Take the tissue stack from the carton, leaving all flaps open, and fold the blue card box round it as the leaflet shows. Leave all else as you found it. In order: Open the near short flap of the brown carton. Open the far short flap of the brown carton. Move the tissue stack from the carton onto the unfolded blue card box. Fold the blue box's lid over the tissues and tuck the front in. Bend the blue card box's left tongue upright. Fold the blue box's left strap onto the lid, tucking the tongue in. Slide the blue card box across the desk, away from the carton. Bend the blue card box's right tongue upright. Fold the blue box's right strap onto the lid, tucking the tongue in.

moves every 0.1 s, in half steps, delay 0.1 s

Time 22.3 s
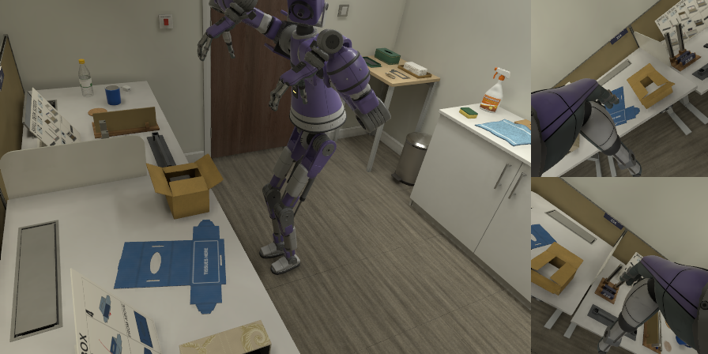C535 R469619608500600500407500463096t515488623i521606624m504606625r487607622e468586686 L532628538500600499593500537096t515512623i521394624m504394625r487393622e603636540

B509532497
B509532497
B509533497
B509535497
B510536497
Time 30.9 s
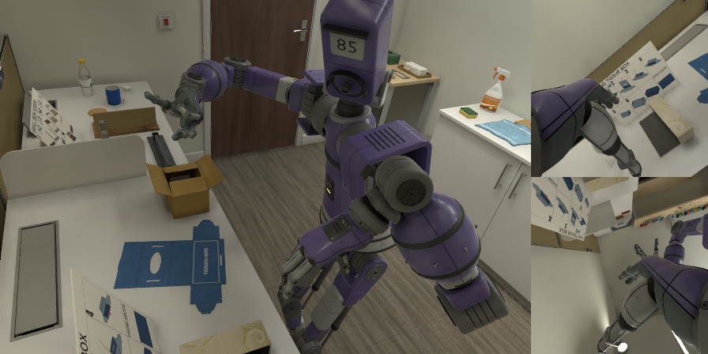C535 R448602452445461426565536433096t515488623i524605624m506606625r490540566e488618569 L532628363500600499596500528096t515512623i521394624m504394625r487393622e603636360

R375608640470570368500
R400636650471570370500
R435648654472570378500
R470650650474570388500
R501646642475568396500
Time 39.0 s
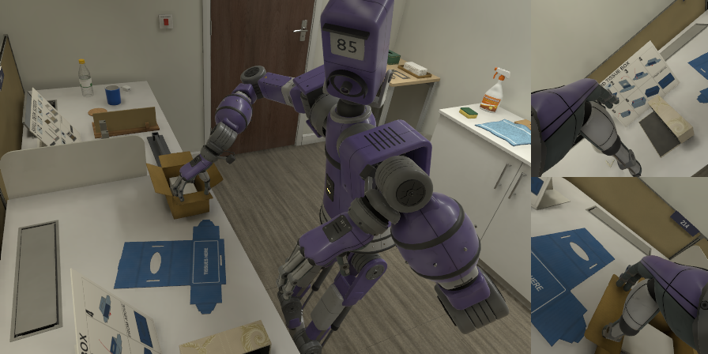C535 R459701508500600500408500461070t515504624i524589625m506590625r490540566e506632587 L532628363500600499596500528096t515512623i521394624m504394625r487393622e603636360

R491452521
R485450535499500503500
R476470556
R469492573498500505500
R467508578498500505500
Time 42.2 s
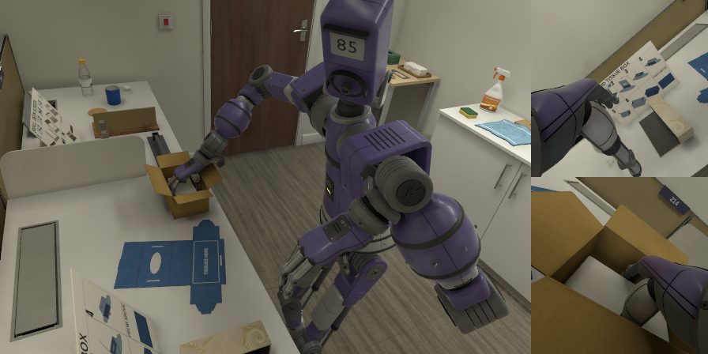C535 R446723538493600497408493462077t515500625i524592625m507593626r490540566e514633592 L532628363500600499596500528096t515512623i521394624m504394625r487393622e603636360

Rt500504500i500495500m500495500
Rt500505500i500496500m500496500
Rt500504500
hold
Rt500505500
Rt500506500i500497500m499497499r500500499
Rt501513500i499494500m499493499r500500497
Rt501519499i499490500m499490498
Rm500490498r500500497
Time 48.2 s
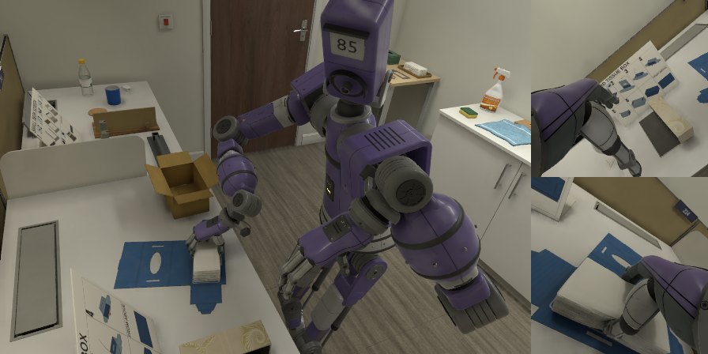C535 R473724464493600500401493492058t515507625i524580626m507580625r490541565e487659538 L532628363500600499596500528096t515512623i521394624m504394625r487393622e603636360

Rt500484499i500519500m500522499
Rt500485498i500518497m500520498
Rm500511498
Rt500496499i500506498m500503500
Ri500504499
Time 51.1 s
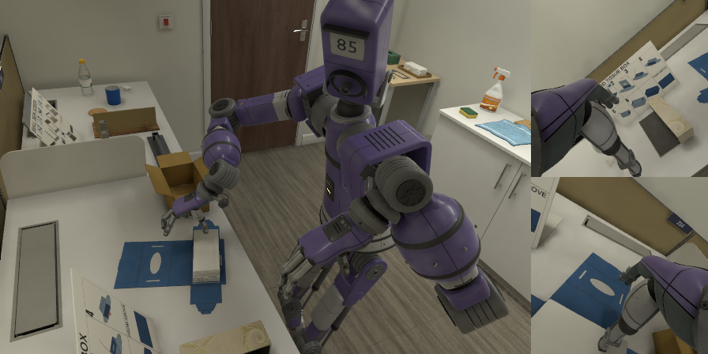C535 R458703466497600500401497489096t515490623i524604625m506604626r490541566e482646545 L532628363500600499596500528096t515512623i521394624m504394625r487393622e603636360

hold
R500500500 L497502499
L495510498502500499500
L492520495504498499500
L486530492504496499500e495520504
L480540492506496498500e489528504
L474550493506498498500e489532506
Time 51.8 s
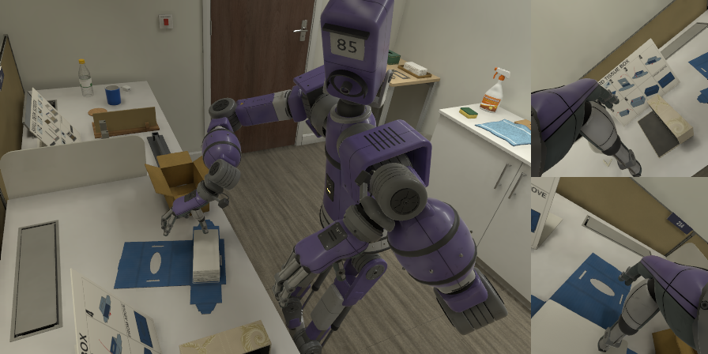C535 R458702466497600500401497489096t515490623i524604625m506604626r490541566e482646545 L530632362501600501596499529096t515512623i521394624m504394625r487393622e603638361

L468560495508498497500e486536507
L463568499508498497500e485540510
L457578505508500497500e483546513
L454584513508502497500e480550514
Re497494499 L449588523506504498500e474552516
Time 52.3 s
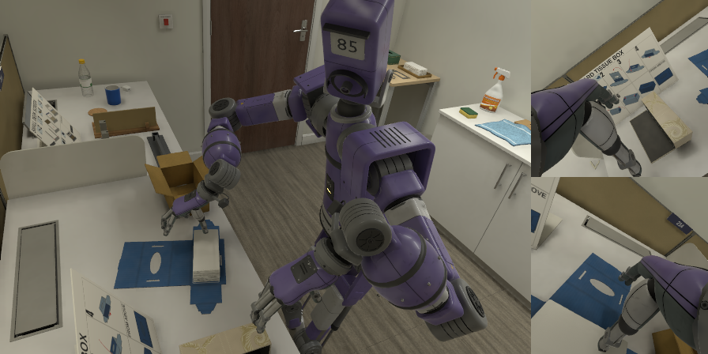C535 R458702466496600500401496489096t515490623i524604625m506604626r490541566e482646545 L521649362504600508595494530096t515512623i521394624m504394625r487393622e599648363

L442594534506508498500e467554521
L438594546504510499500e466554523
L437594560504512499500e460552525
L437588572502516499500e455550527
L437582583500520500500e453548528
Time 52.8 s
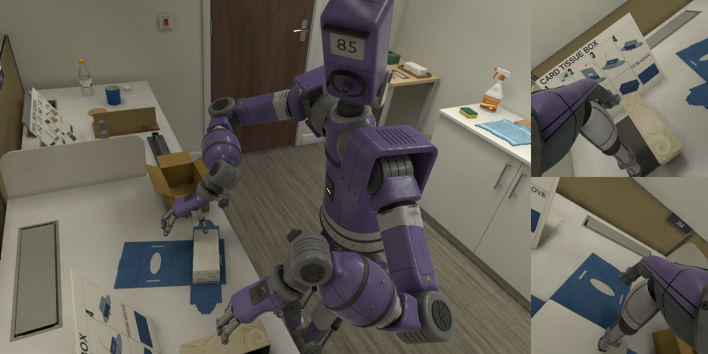C535 R458702466496600500401496489096t515490623i524604625m506604626r490541566e481645545 L504677375508599513597489521096t515512623i521394624m504394625r487393622e587665370

L438574591499522503500
L442564598497522503500
L447558605496524506500e454534530
L453548605495526508500e457526529
L460540600495526508500e459522528
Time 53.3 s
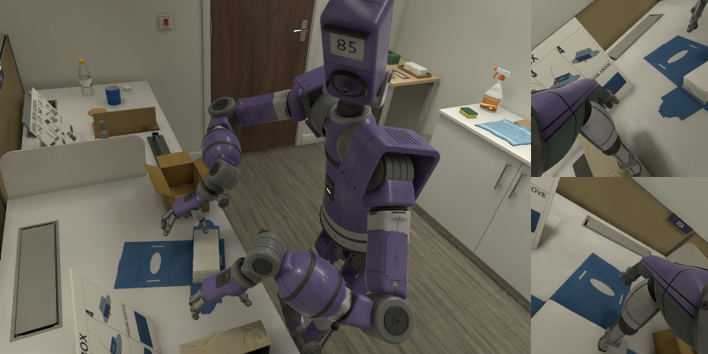C535 R458703466497600500401497489096t515490623i524604625m506604626r490541566e481645545 L489694398509599509600491502096t515512623i521394624m504394625r487393622e576673376

L465532596495524508500e459518528
L473526589495522508500e464516524
L480518578496520508500e469512520
L486514567496518506500e474508516
L490510553496514506500e480506514
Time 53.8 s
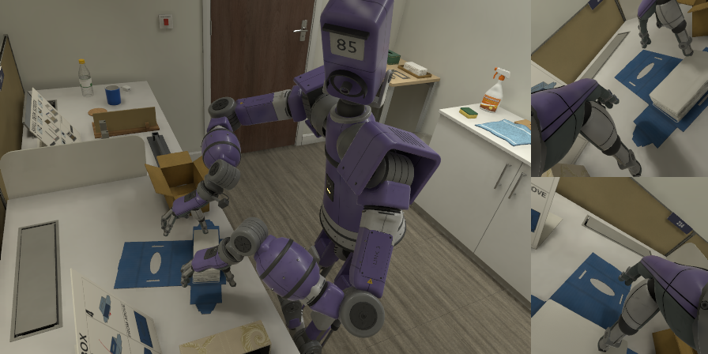C535 R458703466497600500401497489096t515490623i524604625m506604626r490541566e481645545 L481702422503600502598497481096t515512623i521394624m504394625r487393622e565678383

L492506537498510505500e486504509
L498504522
hold
hold
L500502500
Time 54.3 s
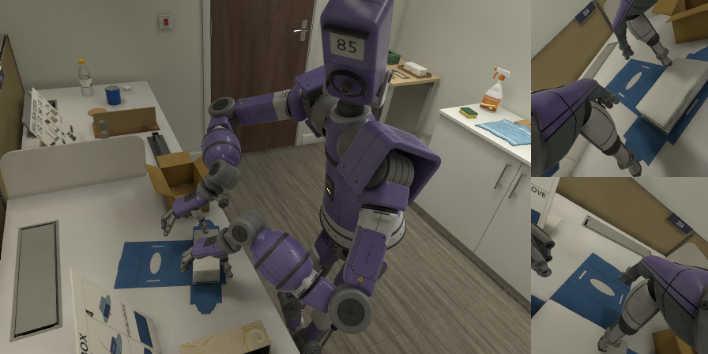C535 R458703466497600500401497489096t515490623i524604625m506604626r490541566e481645545 L479704431500600500596500473096t515512623i521394624m504394625r487393622e562679386

Li499500500m500504500
L500500500i498500500m500524497r500516501
Li496500500m501551480r500544493
Li495500500m502556456r502563465
Lm502536456r503549448
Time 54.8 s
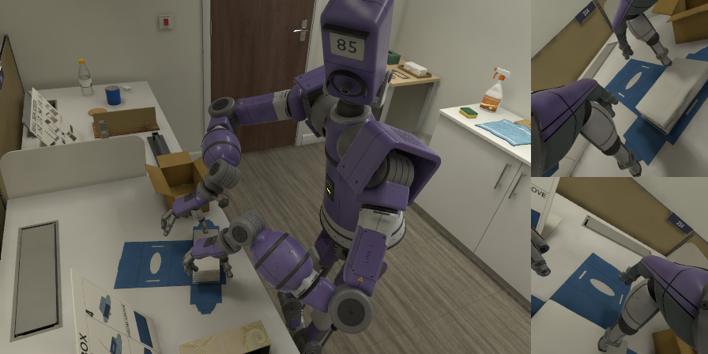C535 R458703466497600500401497489096t515490623i524604625m506604626r490541566e481645545 L479704431500600500596500473078t515512623i517394624m505443606r488437613e562679386

Lm501513472r502521456
Lm501503491r501504479
Lm500501495r500501493
Lr500501496
Rt510502501i500505498m500502500
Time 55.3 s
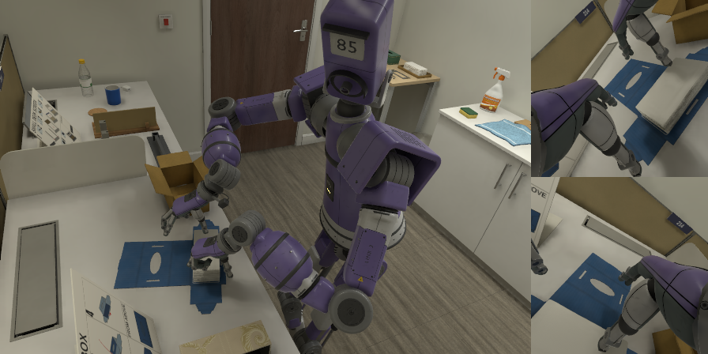C535 R458703466497600500401497489096t515490623i524604625m506604626r490541566e481645545 L479704431500600500596500473071t515512623i515396624m506457576r490460569e562679386

Rt541531499i501515493m500511498r500498512 Lr500499498
Rt559562484i502529483m499531491r498515541
Rt547586464i503536473m498542481r494562552
Rt504588452i502525480m498530484r493602520
Ri501514487m499515489r494589492
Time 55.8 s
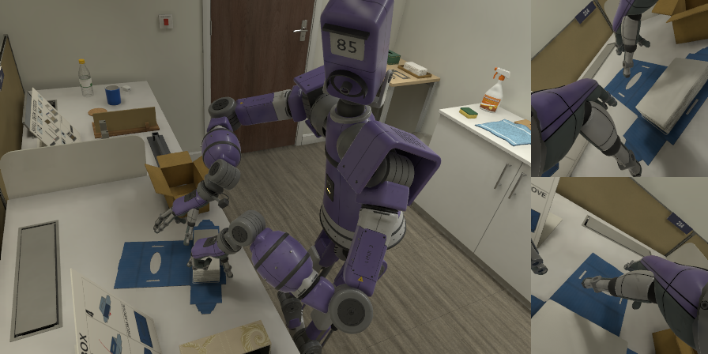C535 R458703466497600500401497489063t580559601i526634608m505641613r487573618e481645545 L479704431500600500596500473071t515512623i515396624m506457575r490460566e562679386

Rt484525485m499508492r498541484
Rt491506498i500502498m500504496r500508494
Rt499500501i498477512m500488508r501493505
Rt501498502i497453512m500459516r502474511
Rt501497502i497447503m500445511r503453507
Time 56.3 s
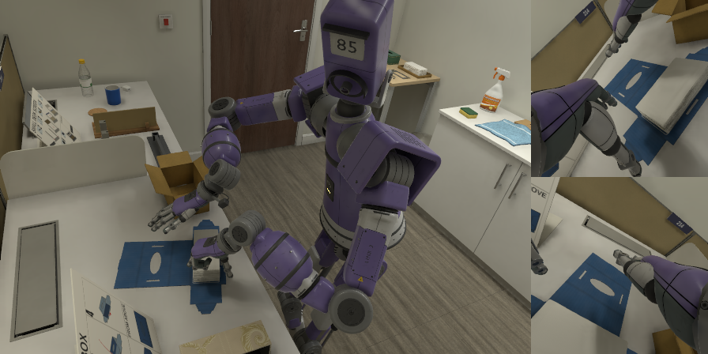C535 R458703466497600500401497489021t561600577i525628610m504644610r483635606e481645545 L479704431500600500596500473071t515512623i515396624m506457575r490460566e562679386

Rt501497502i499463492m500450497r503450497
Rt504497500r502468493
Rt503498500
Rt502498501m500496498r500496498
Ri499494503r501494503
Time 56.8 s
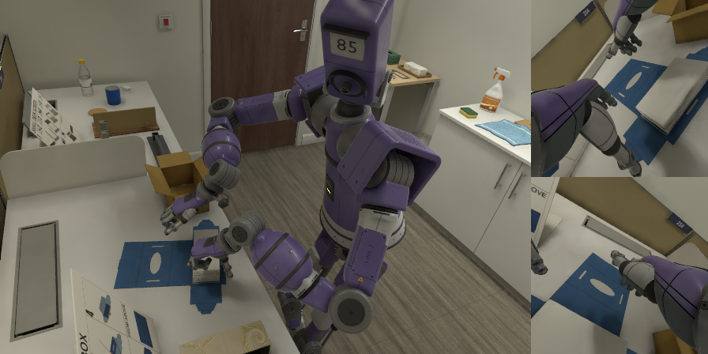C535 R458703466497600500401497489000t564596579i523581605m504585612r487580607e481645545 L479704431500600500596500473071t515512623i515396624m506457575r490460566e562679386

Rt500500501i498493504r501495504
Ri498493504r501501504
Ri499501504r500516502
Ri501515502r499516502
Ri501515502r498516501
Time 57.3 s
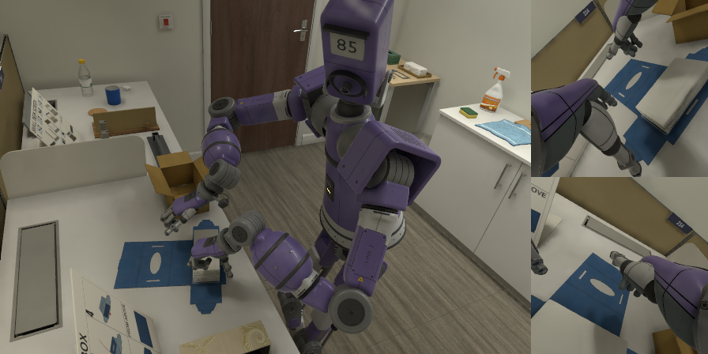C535 R458703466497600500401497489000t564596580i522579611m504584611r487589612e481645545 L479704431500600500596500473071t515512623i515396624m506457575r490460566e562679386

Ri502515501r498516499
Ri501516499r498517498
Ri501516499r499516497
Ri501516497r499512498
Ri501514497r500509498
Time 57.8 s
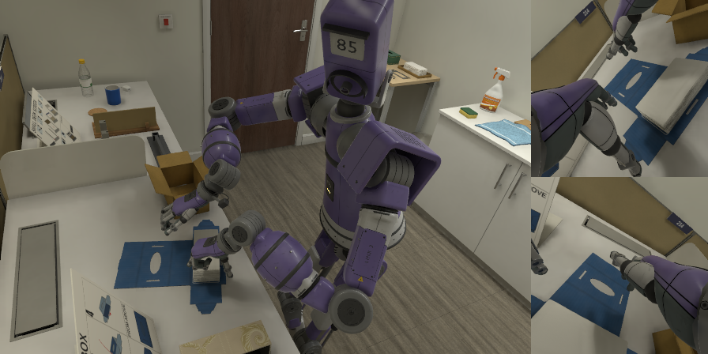C535 R458703466497600500401497489000t564596580i523603611m504584611r485610611e481645545 L479704431500600500596500473071t515512623i515396624m506457575r490460566e562679386

Ri501512497r500507499
Ri501509498r500506499
Ri501506499r499505500 Lt500498501i500502501
R489504493i500505500r499505499 L500508500t500493501i500507501
R477508485i500505500r499505499 L500518500t500488501i500512501
